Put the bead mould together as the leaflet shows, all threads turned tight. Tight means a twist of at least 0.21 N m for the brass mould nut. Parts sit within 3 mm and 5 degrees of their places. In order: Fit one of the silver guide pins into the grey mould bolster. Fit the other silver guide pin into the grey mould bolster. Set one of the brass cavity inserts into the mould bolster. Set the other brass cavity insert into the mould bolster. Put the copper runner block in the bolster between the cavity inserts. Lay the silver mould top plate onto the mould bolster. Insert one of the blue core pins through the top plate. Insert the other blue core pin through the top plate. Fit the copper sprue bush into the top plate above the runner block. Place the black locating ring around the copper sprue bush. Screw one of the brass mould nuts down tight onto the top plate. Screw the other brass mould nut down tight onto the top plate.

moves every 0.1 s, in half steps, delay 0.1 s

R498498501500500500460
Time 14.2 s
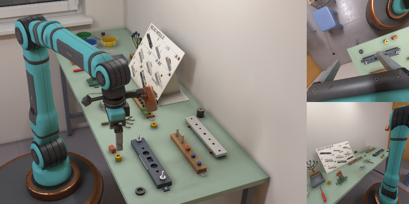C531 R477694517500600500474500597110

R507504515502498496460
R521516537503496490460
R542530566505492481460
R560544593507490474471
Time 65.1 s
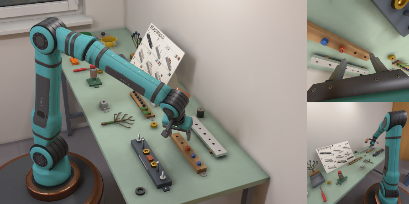C531 R538744591509594534403500526068

R590500564462430504500
R592500563460430501500
R594502561462430497500
R588508558462434494500
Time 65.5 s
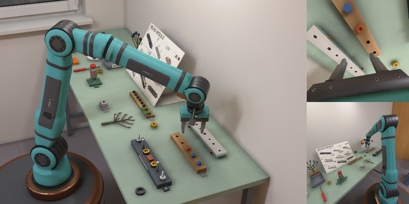C531 R552745601498599515401500489068

R575516551469446493500
R557520537477458493500
R534516524
hold
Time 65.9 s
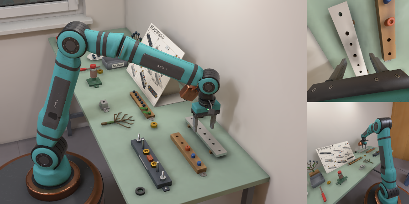C531 R562748607499600501407499464068

hold
hold
hold
R498518501
R498536501
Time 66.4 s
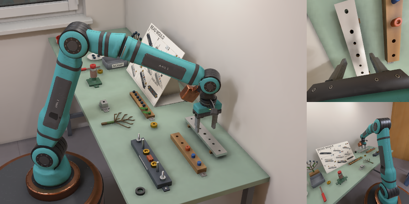C531 R563748608500600500407500462068

R498552501
R498554501
R498538501
R497522500
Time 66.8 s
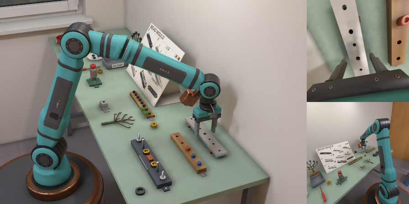C531 R563756608500600500407500462068

hold
hold
hold
hold
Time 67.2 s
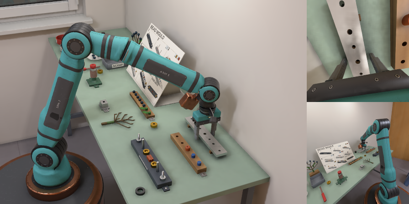C531 R563758607500600500407500462068

R498496501500500500460
R498496501500500500460
R498496501500500500460
R498496501500500500490
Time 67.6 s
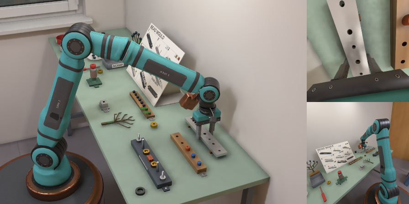C531 R563758607500600500407500462050

R493484498500500500490
R485464491500500500490
R463444476
R434432455
R407432433
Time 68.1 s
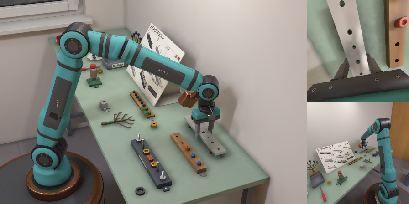C531 R559752604500600500407500462050

R389440419
R378448412
R375456408
R372460407
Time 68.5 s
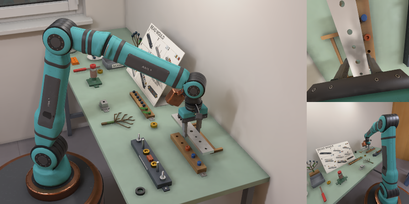C531 R542745592500600501407500462050

R372460407
R372460407
R372460407
R376464409
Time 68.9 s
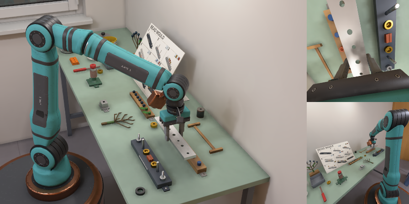C531 R523739578500600501408500462050

R379476414
R398496428
R425524447
R455534469
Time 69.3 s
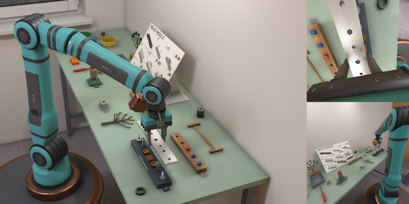C531 R507738566500600501407500462050

R478528484
hold
R494502499
hold
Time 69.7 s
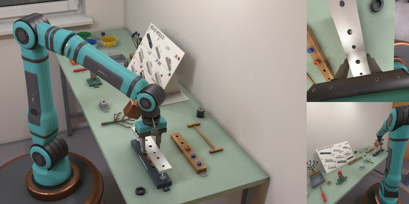C531 R505742564500600500407500462050

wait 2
R498496501
R498498501
R497502502
R497506502
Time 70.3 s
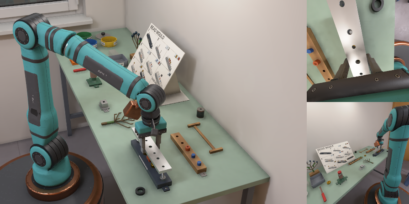C531 R505743564500600500407500462050

R497510502
R498510501
R498512501
R498510501
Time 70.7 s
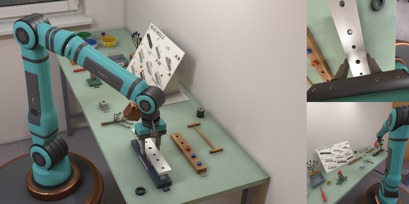C531 R505745564500600500407500462050

R498512501
R498512501
R498512501
R498510501
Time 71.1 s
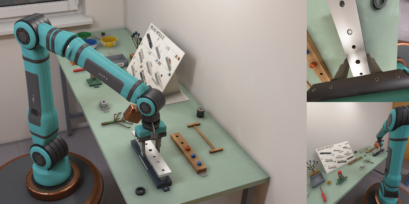C531 R505748564499600500407500462050

R498510501
R498510501
R498512501
R496512501
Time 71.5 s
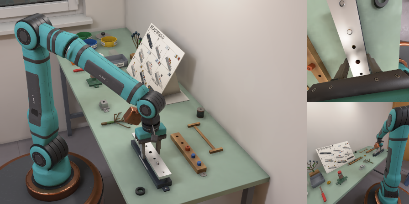C531 R505750564500600500407500462050

R497512500
R497510502
R498506501
hold
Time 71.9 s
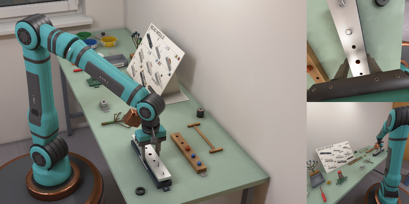C531 R505752564500600500407500462050

R498498501
hold
hold
R498500501500500500514
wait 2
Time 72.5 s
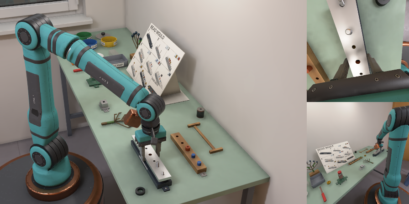C531 R505753564500600500407500462064

hold
R498486501
R498462501
R507444502504510499500
R521438507512528503500
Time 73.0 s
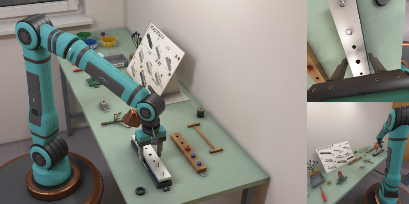C531 R505750564500600500407500462064

R536448510521546504500
R550464512528558506500
R555478512529564505470
R559486514532566503500
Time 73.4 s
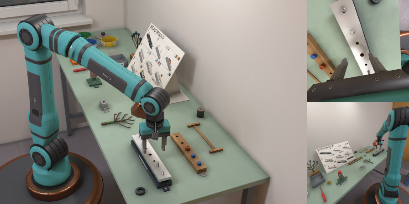C531 R510743565499599511401500484064

R559494514532568498500
R561496513532568495500
R563498512532568493500
R564498511531568491500
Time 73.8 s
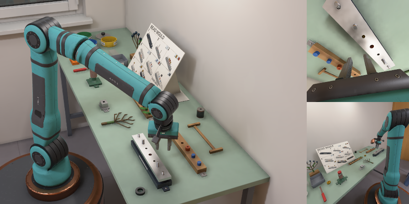C531 R520742567505596526402500520034

R567498511530568487500
R567498511529568485500
R567498508526568482500
R568498505524568479500
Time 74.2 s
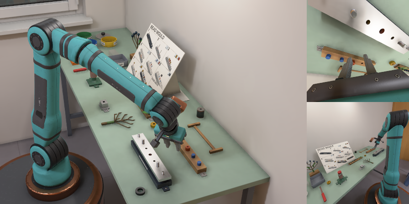C531 R530742569522591536415500553034

R569502504523568477500
R568504503520568474500
R565510502519568472500
R564518501516566472500
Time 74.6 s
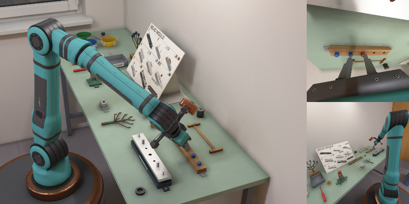C531 R541743569545582535439499579034

R553530499512556476500
R537546499506540482500
R520550500
R507536499501510494500
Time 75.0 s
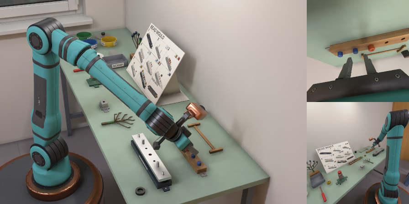C531 R549748569562574525463499593034

R501518502
hold
hold
R498498501499500498500
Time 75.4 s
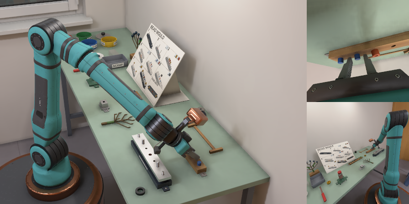C531 R550752569564573524466500594034

hold
hold
hold
R497496502500500500466
hold
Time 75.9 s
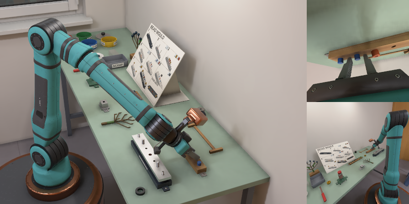C531 R550752569564573523466500594022

hold
hold
R498488501
R498466501
R488444501
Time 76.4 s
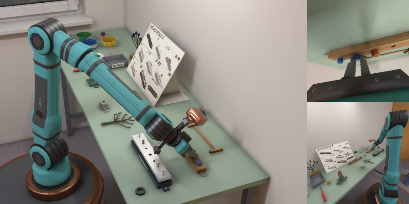C531 R550751569564573523466500594014

R465426504500502500500
R435426508500506500500
R403436512500508500500
R380450515500510500500
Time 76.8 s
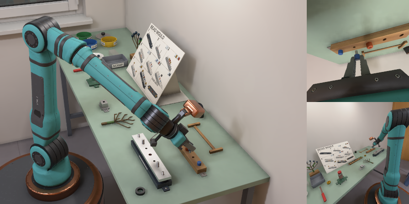C531 R543741570565573522468500595014

R367464515500510500500
R361470514500512500500
R360474516500512500500
R363482516498512501500
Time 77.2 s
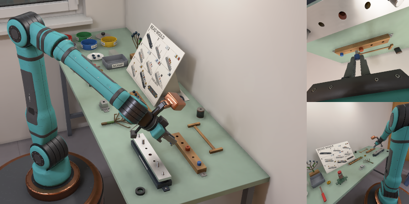C531 R523736572566573518473500596014

R373494516498510501500
R396512513498508501500
R426534509
R457540506
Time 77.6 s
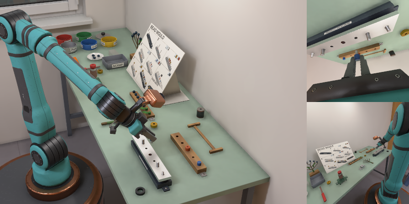C531 R506736574567573515478500598014

R478532502
hold
R494504499
hold
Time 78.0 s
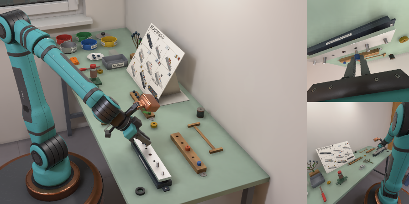C531 R503741574567573515478500598014

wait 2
R498500501
R498502501
R498506501
R497510500
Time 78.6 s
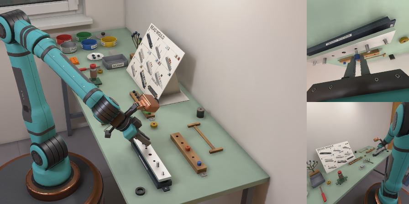C531 R503741574567573515478500598014

R497512500
R497514500
R498514501
R500514500
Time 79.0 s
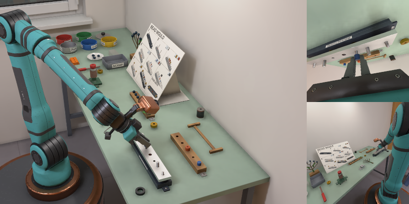C531 R503744574567573515478500598014

R500514500500502500500
R499514498
R497512500
hold
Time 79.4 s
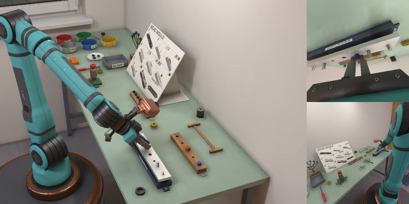C531 R503746574567573514479500598014

hold
R498498501
hold
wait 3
R497498500500500500510
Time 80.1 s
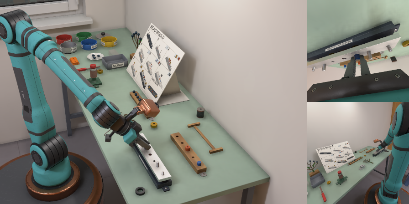C531 R503746574567573514479500598014

hold
hold
hold
R500486500
R503462500
